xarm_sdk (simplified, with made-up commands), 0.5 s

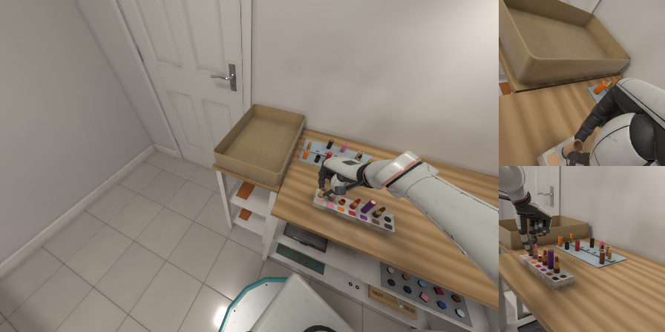R 446 271 73, 1 1 -100, 57 82 1, 6, tips 21 47 177, 22 84 178, 10 64 89, -14 60 79, -31 60 72. Base. Camera -5 213 611, 46 47 -75, 72 -70 0
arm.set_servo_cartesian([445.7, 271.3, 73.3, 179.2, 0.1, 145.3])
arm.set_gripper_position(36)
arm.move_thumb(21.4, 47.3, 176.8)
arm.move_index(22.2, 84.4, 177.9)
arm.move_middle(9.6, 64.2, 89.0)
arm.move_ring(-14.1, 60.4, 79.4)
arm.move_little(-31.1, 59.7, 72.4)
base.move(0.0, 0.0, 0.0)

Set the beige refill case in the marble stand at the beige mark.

arm.set_servo_cartesian([446.1, 271.4, 62.5, 179.2, 0.1, 145.3])
arm.set_gripper_position(0)
arm.move_thumb(23.7, 59.5, 173.2)
arm.move_index(23.9, 72.5, 174.0)
arm.move_middle(9.5, 63.7, 89.1)
arm.move_ring(-14.6, 60.1, 79.2)
arm.move_little(-30.4, 59.3, 72.7)
base.move(0.0, -0.1, 0.0)
